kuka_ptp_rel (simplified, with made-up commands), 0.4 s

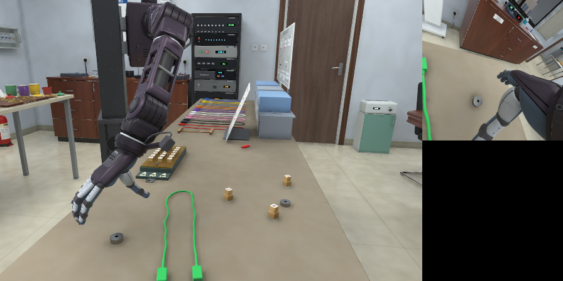R joints -10 88 -105 54 -17 22 -95, -100 -694 65, 6 1 -100, -91 -40 -6, 81, tips 12 -27 93, 18 105 94, 3 105 95, -10 106 92, -25 102 74. Torso joints 753. Base. Camera -73 -1239 359, 28 92 -28, 96 -29 1

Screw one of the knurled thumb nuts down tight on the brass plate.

PTP_REL {A1 0.50, A2 -2.57, A3 -0.43, A4 -4.02, A5 -3.37, A6 1.84, A7 2.78}
